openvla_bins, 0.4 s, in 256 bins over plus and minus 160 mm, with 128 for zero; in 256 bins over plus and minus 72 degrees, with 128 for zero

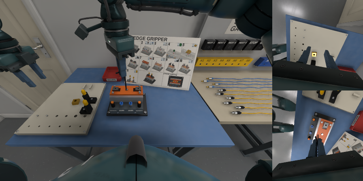R -50 -65 329, 2 73 69, -50 -59 64, 4. L -420 -44 384, 0 73 69, 0 -69 73, 46. Base. Head 0 43. Camera 1245, 0 -73 -68

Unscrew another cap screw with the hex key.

107 123 131 128 191 187 0 128 128 128 128 128 128 107 128 128 128 128 128
